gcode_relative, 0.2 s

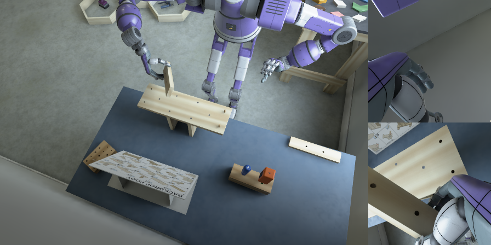R 416 -211 254, -24 87 -43, 59 -22 -78, 48, tips 15 14 124, 21 77 125, 4 77 125, -13 77 122. L 282 231 234, 97 -25 -2, 2 15 -99, 45, tips 15 -17 124, 21 -76 125, 4 -77 125, -13 -76 122. Base. Camera 1007 196 1194, -36 -22 -91, -37 93 -8

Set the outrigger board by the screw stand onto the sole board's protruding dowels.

T1 G91 G1 X-3.4 Y43.3 Z9.4 A2.8 B1.6 C-1.8 S33.6
T2 G91 G1 X0.0 Y0.0 Z0.0 A0.0 B0.0 C0.0 S44.7
